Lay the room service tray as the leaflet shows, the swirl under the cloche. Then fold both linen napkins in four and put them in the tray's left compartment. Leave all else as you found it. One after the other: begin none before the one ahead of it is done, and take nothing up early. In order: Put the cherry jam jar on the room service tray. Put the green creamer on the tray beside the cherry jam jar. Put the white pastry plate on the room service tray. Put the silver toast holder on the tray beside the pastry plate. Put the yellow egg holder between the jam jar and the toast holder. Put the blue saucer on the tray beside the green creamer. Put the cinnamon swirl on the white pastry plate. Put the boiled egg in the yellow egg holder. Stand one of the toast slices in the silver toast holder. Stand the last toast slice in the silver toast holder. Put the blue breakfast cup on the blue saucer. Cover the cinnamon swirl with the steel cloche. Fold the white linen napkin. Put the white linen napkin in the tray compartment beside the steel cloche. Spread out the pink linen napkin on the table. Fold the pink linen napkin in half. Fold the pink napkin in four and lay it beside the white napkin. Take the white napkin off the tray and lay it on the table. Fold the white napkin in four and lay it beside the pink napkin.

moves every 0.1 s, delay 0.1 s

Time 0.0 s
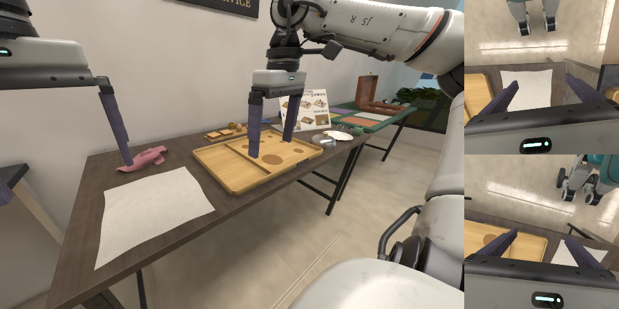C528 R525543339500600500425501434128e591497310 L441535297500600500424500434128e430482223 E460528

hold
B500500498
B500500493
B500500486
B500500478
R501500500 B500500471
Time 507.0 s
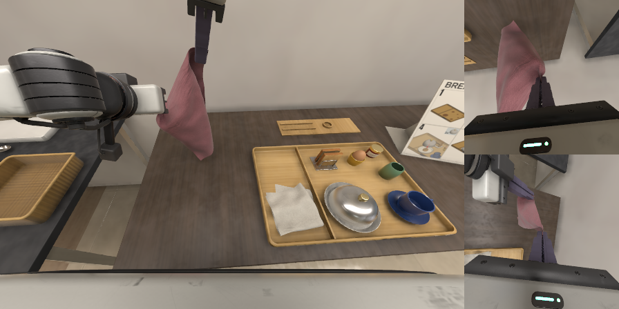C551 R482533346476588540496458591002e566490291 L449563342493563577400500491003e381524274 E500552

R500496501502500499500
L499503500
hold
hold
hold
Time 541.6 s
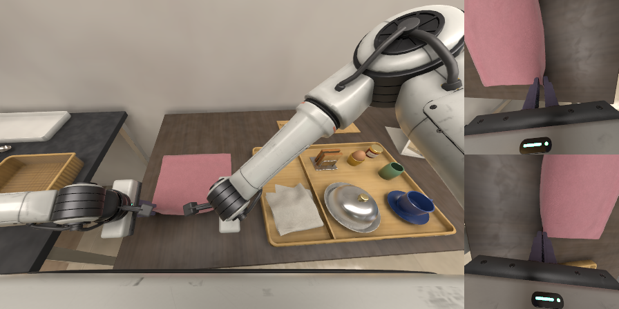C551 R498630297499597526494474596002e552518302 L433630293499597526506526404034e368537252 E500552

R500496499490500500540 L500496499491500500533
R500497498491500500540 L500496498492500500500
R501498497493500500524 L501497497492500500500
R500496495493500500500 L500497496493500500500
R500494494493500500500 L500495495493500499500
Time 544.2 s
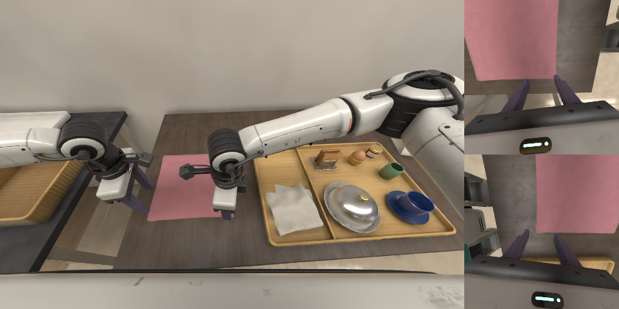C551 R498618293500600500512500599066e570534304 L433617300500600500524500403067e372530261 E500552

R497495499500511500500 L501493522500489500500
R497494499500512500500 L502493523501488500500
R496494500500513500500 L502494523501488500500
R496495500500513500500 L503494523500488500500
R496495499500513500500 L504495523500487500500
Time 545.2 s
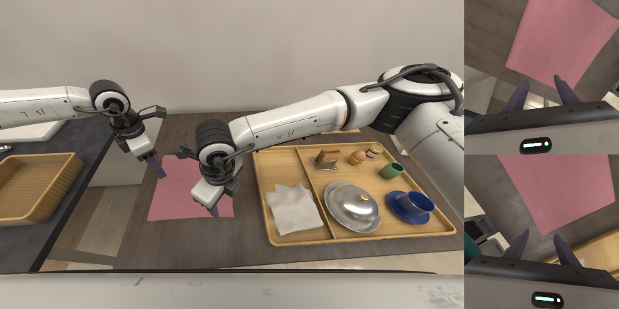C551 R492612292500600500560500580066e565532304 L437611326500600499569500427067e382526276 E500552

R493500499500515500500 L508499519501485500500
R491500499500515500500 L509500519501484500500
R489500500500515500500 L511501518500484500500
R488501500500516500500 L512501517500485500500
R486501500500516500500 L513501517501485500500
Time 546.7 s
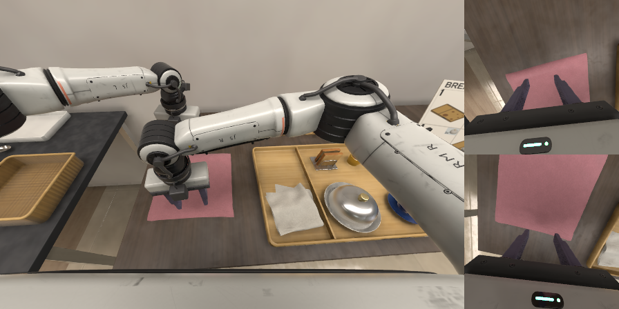C551 R469614293500600500599500514066e542536302 L459613350500600499600500498067e409530296 E500552

R487502501500509500500 L513503507501492500500
R493501501 L507501503500495500500
hold
L500500500
hold
R500502500 L500502500
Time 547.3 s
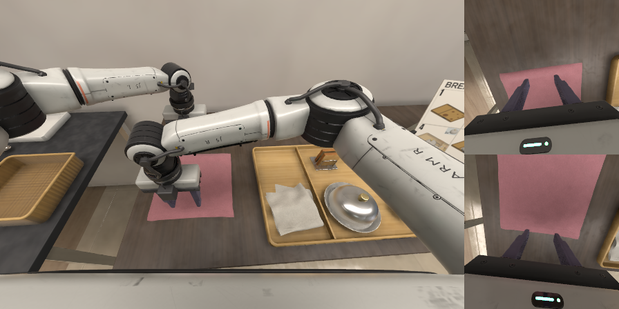C551 R466615293500600500600500506066e539537301 L462614351500600499600500506067e413531297 E500552

R500507501 L500507499
R500513502 L499513499
R500517502 L499518498501501499500
R500519502 L500520498e499505500
R500519502501500501500 L499520498e501506500
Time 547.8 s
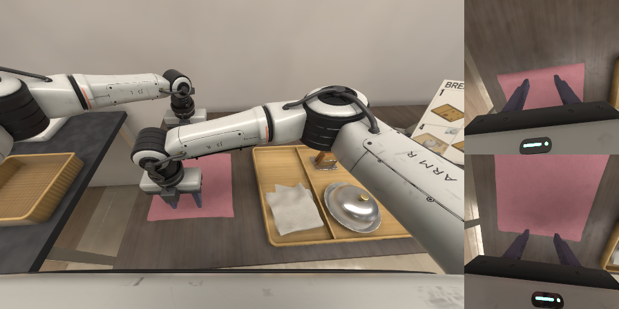C551 R466621294500600500600500506066e539541300 L462621351501600500600499505067e413533297 E500552

R500518502 L500518498
R501516502 L500516498
R500514501 L500514499
R500512501 L500511499
R500508501 L500508499
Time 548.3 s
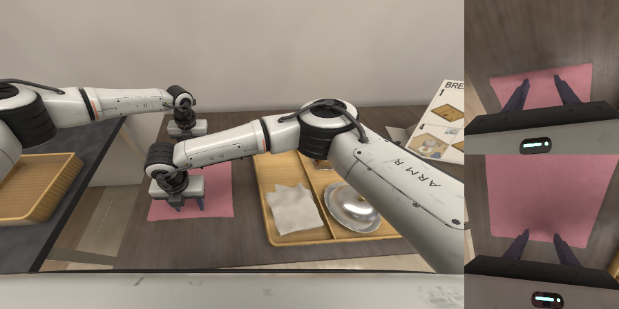C551 R466630295500600500600500506066e539545300 L462630350501600500600499505067e413538297 E500552

R500504501 L499504500
hold
L500500500
hold
R500501500 L500501500
R500503500 L500503500
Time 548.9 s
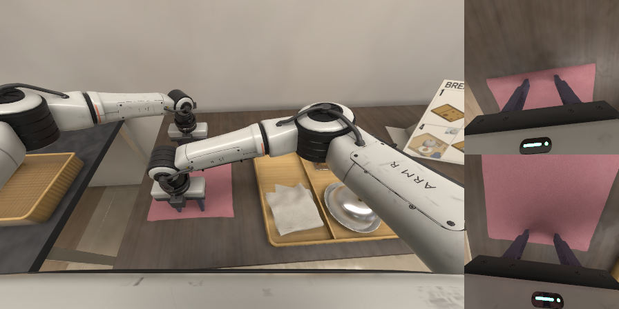C551 R466632295499600500600501506066e539546300 L462631350501600500600499505067e413538297 E500552

R500505500 L500505500
R500506500 L500504500
R500504500 L500503499
L500502499
L500502500
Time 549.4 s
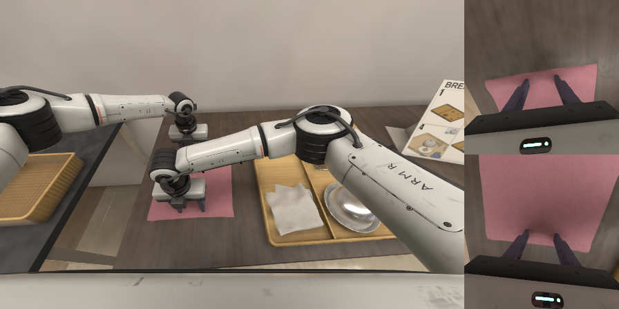C551 R466634295500600500600500506066e538547299 L462633350501600501600499505067e414539298 E500552

R500502500 L500503500
R500503500
hold
L500504500
hold
L500504499500500500497
L500504500500500500490
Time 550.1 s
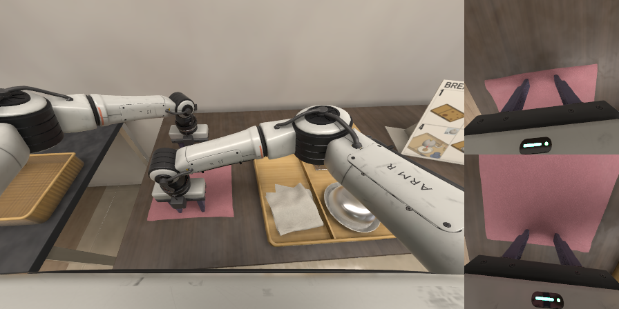C551 R466634296500600501600500506066e538547299 L462633350500600501600500505067e414539298 E500552

L500504500499500499490
L500504499499500499490
L500504499499500500509
hold
hold
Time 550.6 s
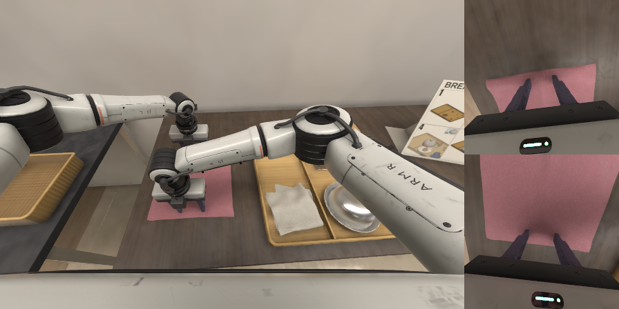C551 R466634296500600500600500506066e538547299 L462633350500600501600500505057e414539298 E500552

hold
L499504499
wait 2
R500503500500500500490 L499504499500500500490
R500503500500500500490 L499504499500500500490
R500503500500500501490 L499505499499500500490
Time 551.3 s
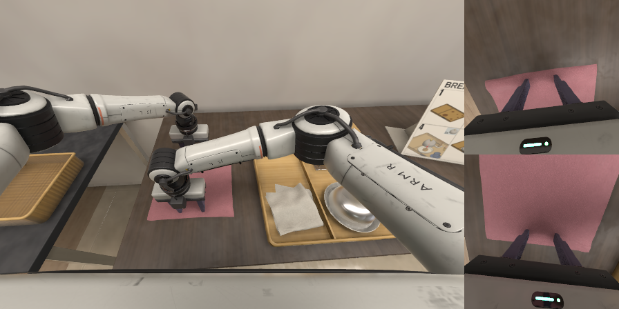C551 R466634296500600501600500506066e538547299 L462633350500600502600500505066e414539298 E500552

hold
hold
R499502500500500500490 L499504499499500500490
R500503500500500500490 L499505499499500500490
R500503500500500501490 L499505499499500500490
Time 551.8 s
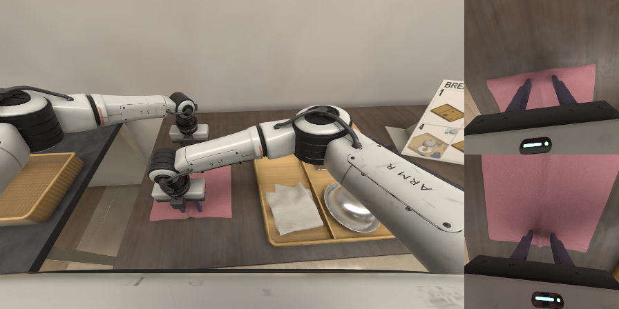C551 R466634295500600501600500506046e538547299 L462633350500600501600500505056e414539298 E500552

R500503500500500501490 L499504499
R500503500500500500490 L499504499499500500490
L499505499499500500490
R500503501500500500490 L499505499499500500490
R500504501500500500490 L499504499499500500490
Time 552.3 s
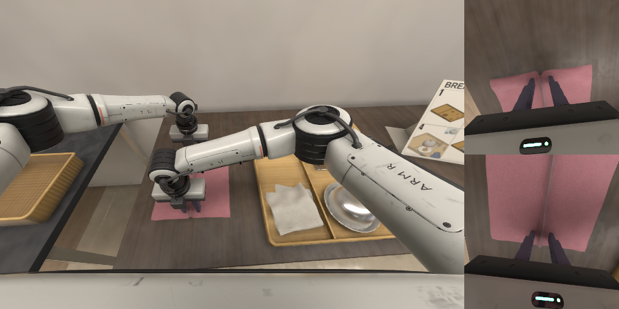C551 R466634295500600501600500506037e538547300 L462633350500600501600500505036e414539298 E500552

R500504501500500501490 L499504499499500500490
L499505499500500500490
R500503501500500500500 L499505499500500500490
R500503500500500500490 L499505499499500500491
R500504500500500500490 L499504499499500500491
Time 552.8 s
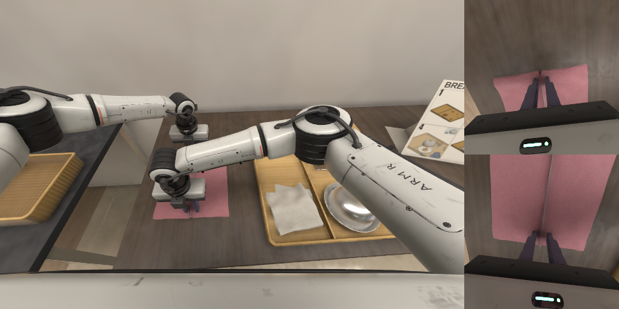C551 R466634296500600500600500506027e538547300 L462633350500600501600500505010e414539298 E500552

R500504500500500501490 L499504499499500500495
hold
R499503501500500500491 L499505499
R499503501500500500491
hold
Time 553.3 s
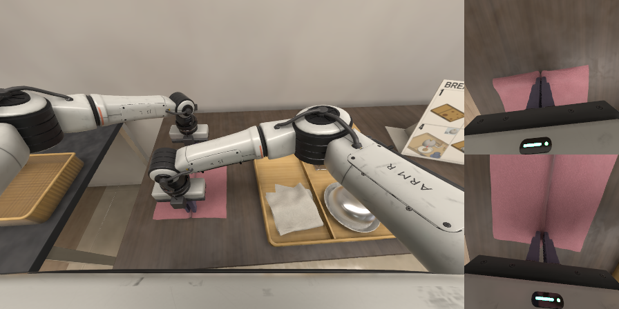C551 R466634296500600500600500506008e538547300 L462633350500600501600500505002e414539298 E500552

R501504500
hold
hold
hold
L499504499
hold
hold
L499505499
hold
hold
hold
hold
L499504499
hold
hold
L499505499
hold
hold
hold
hold
L499504499
hold
hold
L499505499
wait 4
L499504499
hold
hold
L499505499
hold
hold
hold
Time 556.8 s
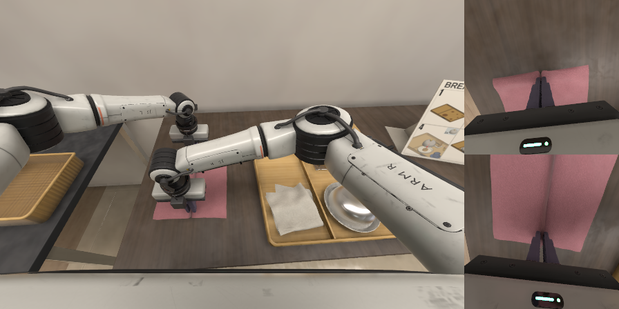C551 R466634296499600500600501506008e538547300 L462633350500600501600500505002e414539298 E500552

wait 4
R501498501 L499499499
R501491501 L498492499
R500483501500500500495 L499484500
R500479499500500500493 L500479500
R500478499 L500477499
R500486500 L500486500
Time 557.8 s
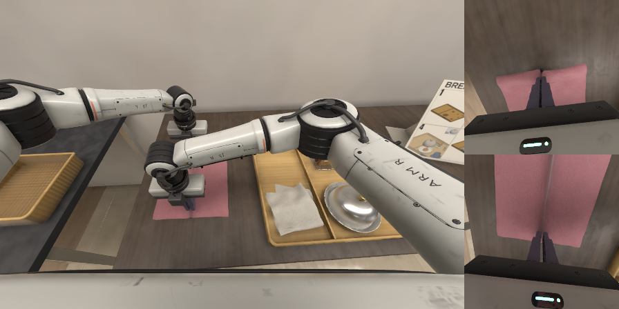C551 R466626295499600500600501506002e539542300 L462626349500600501600500505002e412535297 E500552

hold
L500500500499500500500
hold
hold
R500500500500500500530 L500500500
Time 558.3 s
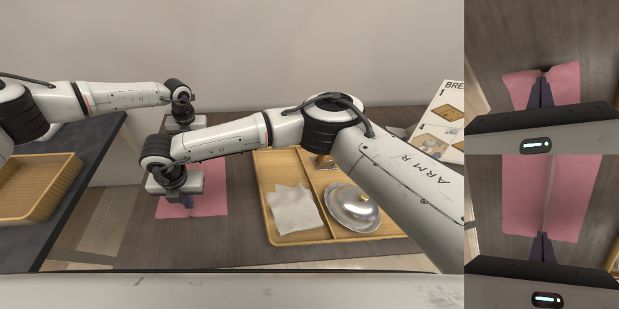C551 R466624295500600500600500506002e539541300 L462623349500600500600500505002e412534297 E500552

hold
hold
hold
hold
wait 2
R500502500
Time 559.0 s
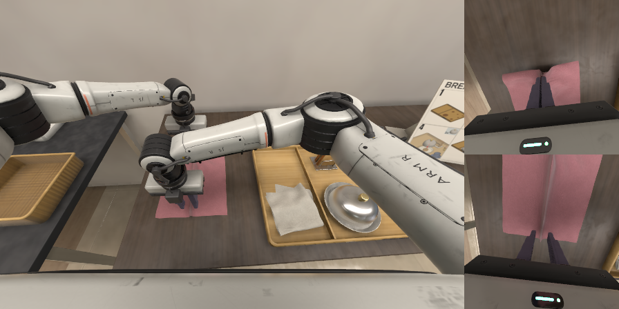C551 R466624295499600500600500506032e539541300 L462623349500600500600500505002e412534297 E500552

R500505500
R500508500
R500511500
R500513500
R500513500
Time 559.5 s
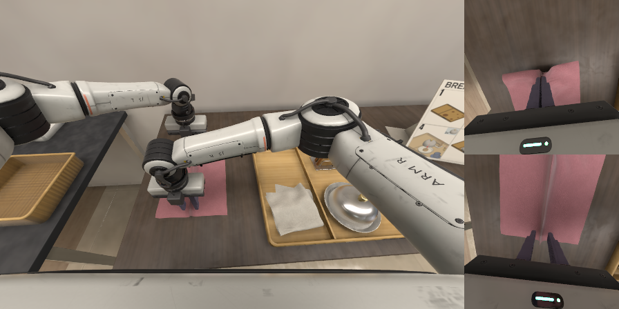C551 R466628295500600500600500506032e539544300 L462623349500600500600500505002e412534297 E500552

R500511500
R499508500
R499506500
R500505500
hold
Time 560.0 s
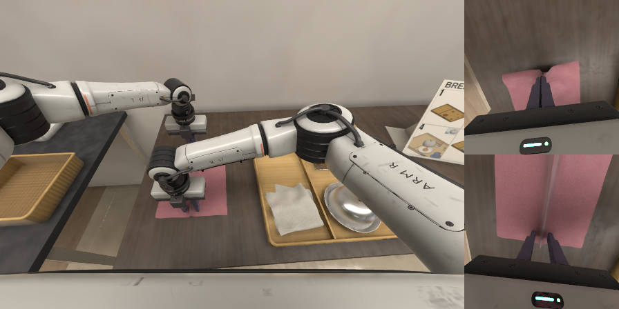C551 R466633295500600500600500506032e538546299 L462623349500600500600500505002e412534297 E500552

hold
R500500500
hold
R500500500500500500468
hold
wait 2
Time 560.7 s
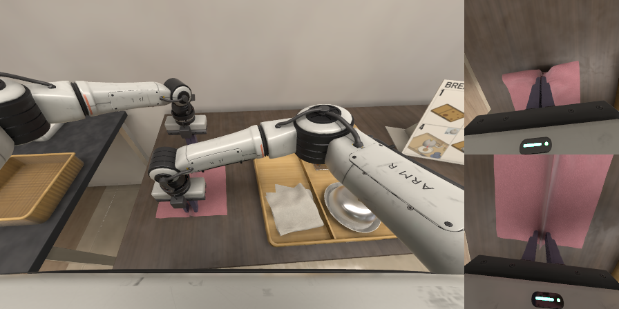C551 R466633295500600500600500506002e538546299 L462623349500600500600500505002e412534297 E500552

hold
hold
hold
hold
hold
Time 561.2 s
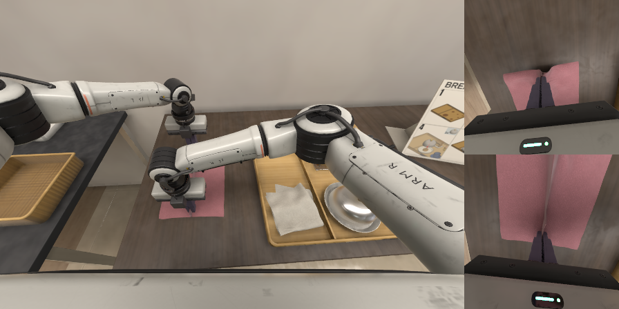C551 R466633295500600500600500506002e538546299 L462623349500600500600500505002e412534297 E500552

hold
R500494500 L500495500
R500488500 L500490500
R500483500 L500487500
R500481499 L500485500
R500478500 L500482500
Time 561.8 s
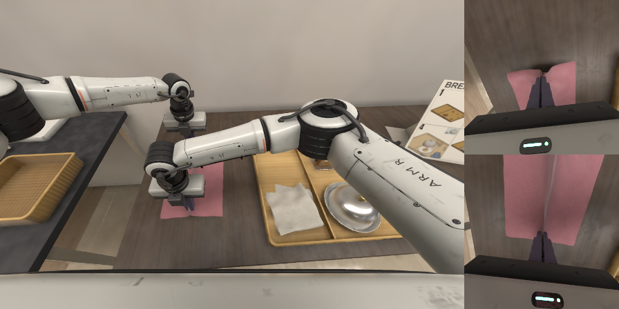C551 R466626295499600500600501506002e539543300 L462618349500600500600500505002e411532297 E500552

R500476500 L500480500
R501475500 L500480500
R501476500 L501480500
R500476500 L500481499
R500477500 L500482500
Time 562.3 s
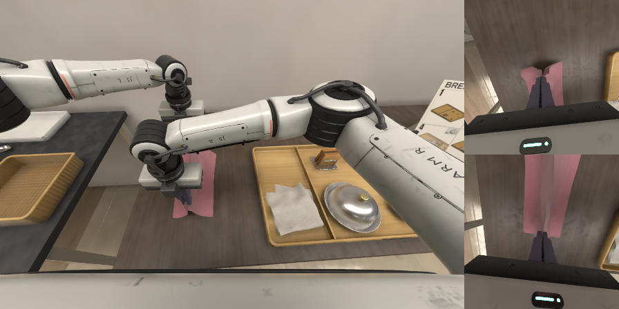C551 R466613295499600500600501505002e540536301 L462607349500600500600500505002e410526296 E500552

R500479499500500499500 L500484500
R500481500 L500485500
R500484500 L500488500
R500486500 L500490500
R500489500 L500491500
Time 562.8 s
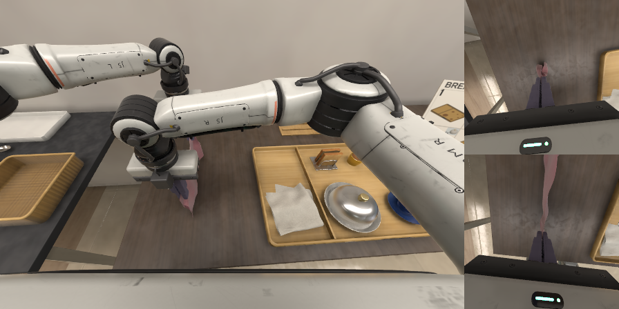C551 R466603295500600500600500505002e540530301 L462599349500600500600500505002e410523296 E500552

R500491500 L500492500
R500495500
hold
hold
hold
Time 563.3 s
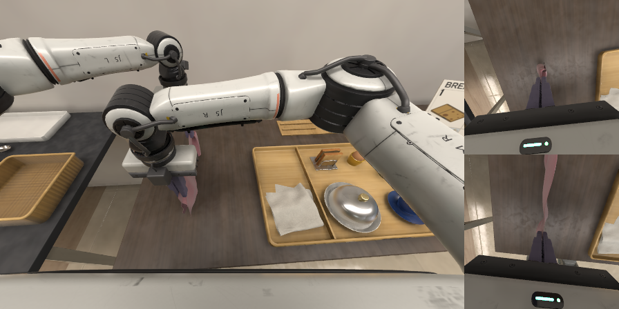C551 R466600295500600500600500505002e541529301 L462597349500600500600500505002e410522295 E500552

hold
hold
hold
hold
R503502500 L504502500
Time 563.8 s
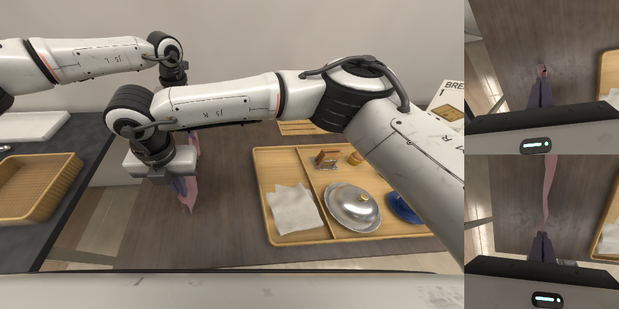C551 R466600295500600500600500505002e541529301 L462597349500600500600500505002e410522295 E500552

R507505500 L508505500
R511507501 L511507501
R513508501 L513508501
R515509501 L514509501
R516509501 L515509501
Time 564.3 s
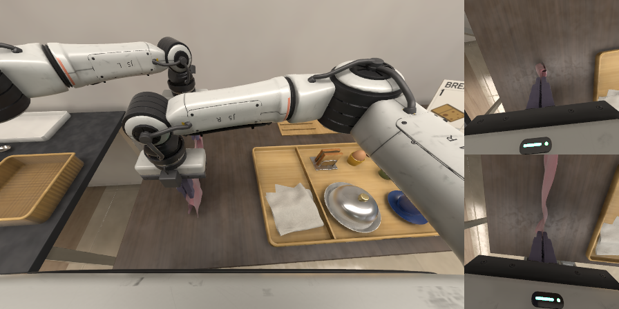C551 R472604296500600500600500505002e546531303 L468601350500600500600500505002e415524298 E500552

R516510500 L516510500
R515510500 L516511500
R514510501 L515511501
R514510501 L515512501
R514511501 L515512501
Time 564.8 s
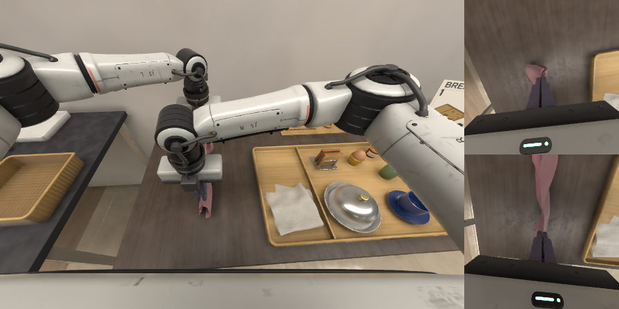C551 R480610296500600500600500505002e554533304 L477607350500600500600500505002e422528300 E500552

R513512501 L515512501
R513512500 L514513501
R513512501 L513514500
R512512501 L513513501
R512513501 L513513501
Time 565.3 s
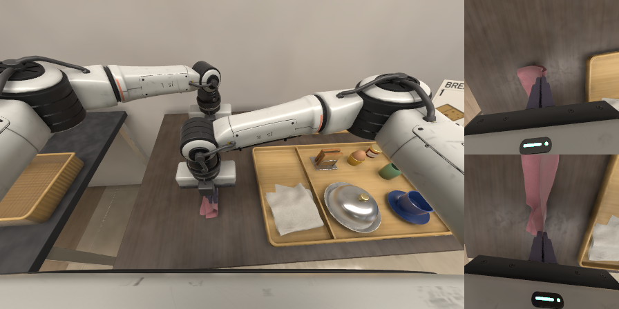C551 R487616296500600500600500505002e561536304 L484614350500600500600500505002e429532302 E500552

R512513500 L513514500
R512512500 L514514500
R511512501 L513514501
R511513501 L513513501
R511513500 L513513501
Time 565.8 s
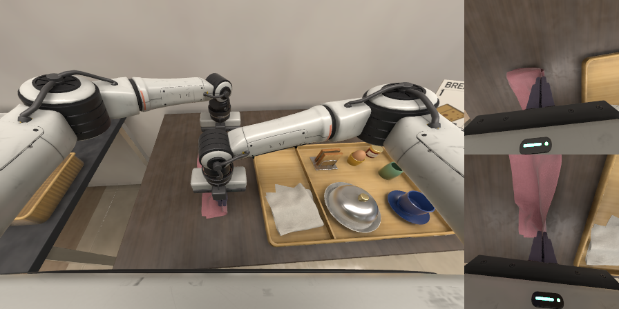C551 R494623297500600500600500505002e566540303 L492622351500600500600500505002e437537302 E500552

R511512501 L512513501
R510511501 L511512501
R509510500 L510511500
R508508500 L508509500
R506507500 L508508500
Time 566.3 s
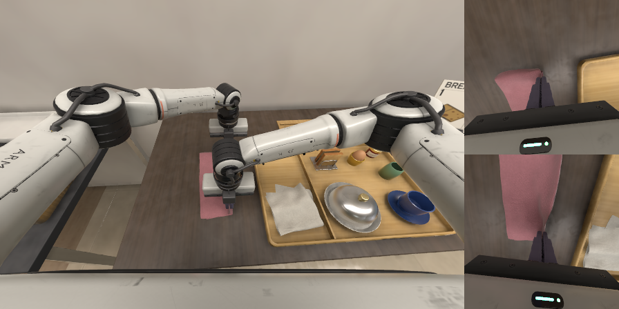C551 R499629297500600500600500506002e571543303 L497628351500600500600500505002e444541302 E500552

R505506501 L506507500
R504505501 L505505501
L503503501
R501501500 L501501500
hold
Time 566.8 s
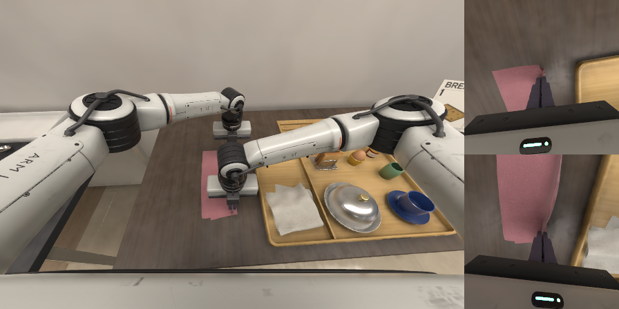C551 R501631297500600500600500505002e573543302 L500631351500600500600500505002e447543302 E500552

hold
hold
R500497499 L501500500
R500494500 L502499500
R500491500 L503499500
R501490500 L503499500
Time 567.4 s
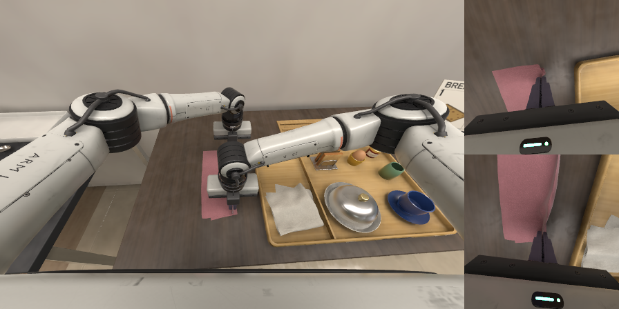C551 R501630297500600500600500505002e573542303 L500630351500600500600500505002e447543302 E500552

R502489500 L505499500
R503490500 L507499500
R504493500 L509499500
R505497501 L510499501
R505502500 L509500501
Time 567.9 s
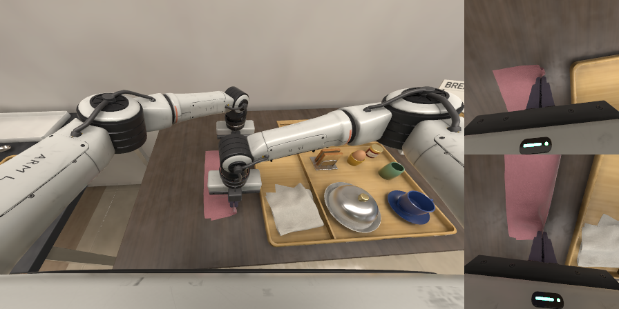C551 R502625297500600500600500505002e575540302 L504630351500600500600500505002e452543301 E500552

R505506500 L508502500
R505507500 L506502501
R505506500 L505501501
R504505500 L504501500
R502503500 L503501500
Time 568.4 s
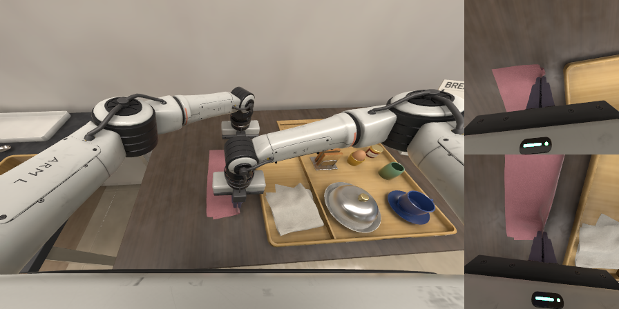C551 R505627297500600500600500505002e577541302 L507630352500600500600500505002e456544300 E500552

R501502500
hold
hold
hold
R500499501500500500540 L500500501500499500540
R500500501500500500540 L501500500500499500540
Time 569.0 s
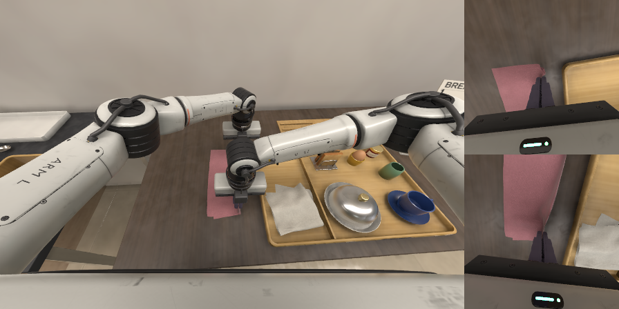C551 R506628297500600500600500505002e578542302 L508631352500600500600500505002e456544300 E500552

R500500500500500500540 L501500499500500500540
R500500500500500500540 L500500500500501500540
R500500500500500500540 L499500501500500500531
R500500500500500500533 L500500500
hold
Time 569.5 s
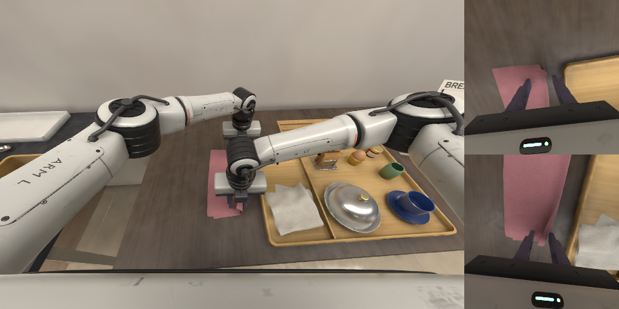C551 R506628297500600500600500505042e578542302 L508631352500600500600500506061e457544300 E500552

hold
hold
hold
hold
R501500500 L501498500
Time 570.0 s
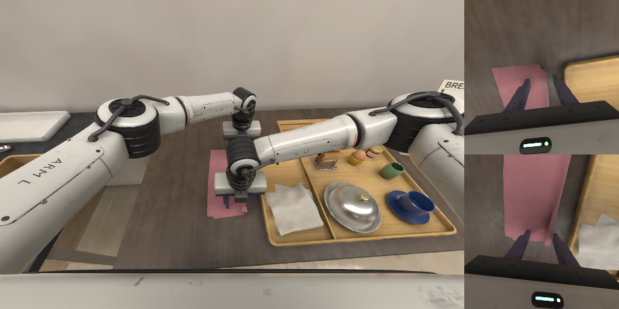C551 R506628297500600500600500505060e578542302 L508631352500600500600500506061e457544300 E500552

R503500500 L502497500
R506499501 L504497500
R509498501 L505496500
R510497500 L505494500
R511494500 L505492501
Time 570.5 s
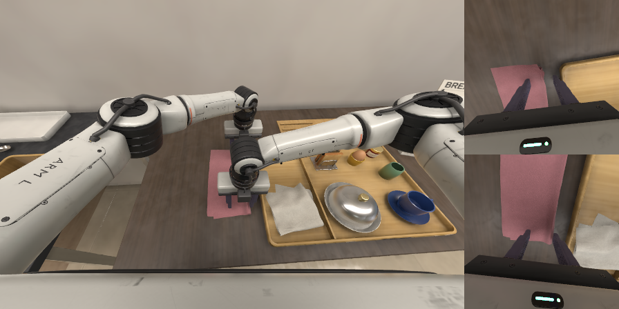C551 R509628298500600500600500505060e581541301 L510629352500600500600500506061e458543300 E500552

R511491501 L505491501
R509488500 L504488500
R506484500 L501485500
R503481500e503485500 L498481499
R501479500 L496479497e488484504
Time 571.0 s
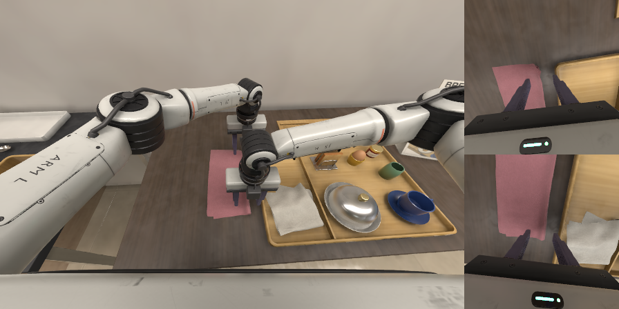C551 R513621298500600500600500505060e586535300 L511622352500600500600500506061e458539300 E500552

R500483500 L495483496
R500492500 L497491498
hold
hold
R500500500
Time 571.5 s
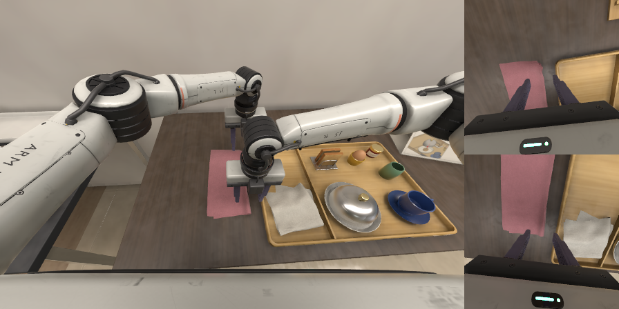C551 R513615298500600500600500505060e586532300 L510616351500600500600500506061e455535301 E500552

R501500500500502500540 L496500499500498500540
R502500502500507500540 L491499498500494500540
R503500504500510500540 L486498498500490500540
R504499505500512500540 L484498498500488500540
R505499505500513500540 L484498497500487500539
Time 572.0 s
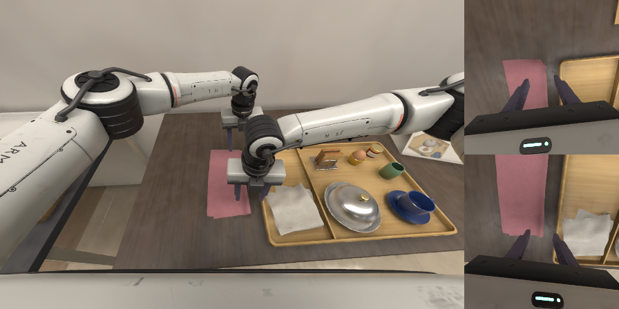C551 R514615299500600500600500494073e588532299 L506615350500600500599500517088e448534302 E500552

R505499506500513500532 L484498496500487500500
R504500506500514500500 L484498495499486500500
R503500506500515500500 L483498495499485500500
R503500507500515500500 L483499495499485501500
R503499508500515500500 L484499495500485501500
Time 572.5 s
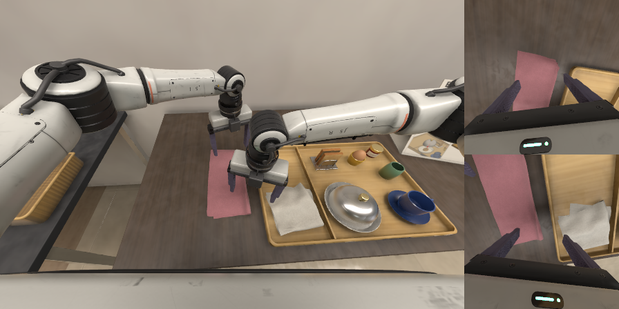C551 R517615302500600500595500468116e590533298 L497614348500600500591500542116e438531302 E500552

R503499509500516500500 L485499495500484500500
R503500509500517500500 L485500495500483500500
R502501509500517500500 L487500495499483500500
R501500508500516500500 L489499494499484500500
R500500509500517500500 L490499494500484500500
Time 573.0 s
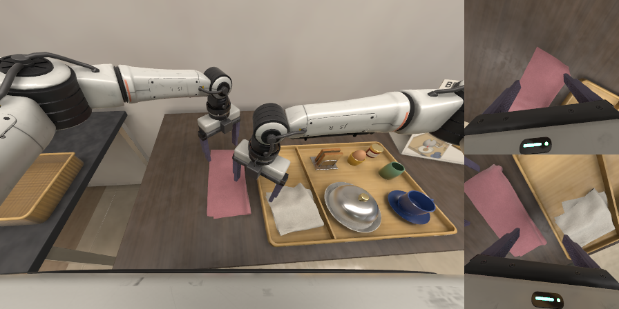C551 R518615307500600500580500440116e591533298 L489614345500600500573500568116e429529302 E500552

R499500509500517500500 L492500495500483500500
R498500509500516500500 L493501495499483500500
R498501510500515500500 L495501493499485500500
R498502511500514500500 L496502492500486501500
R498503512500514500500 L497503491500486501500
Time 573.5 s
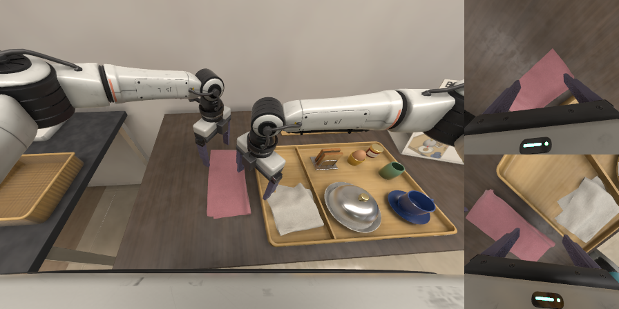C551 R517615312500600500558500418116e589534299 L485614341500600500549500587116e424528301 E500552

R498504512500514500500 L497504490500486500500
R497504511500513500500 L497504489500487500500
R497505512501513500500 L498505488500487500500
R497506512501513500500 L499506488500487500500
R497507512500512500500 L499506488499488500500
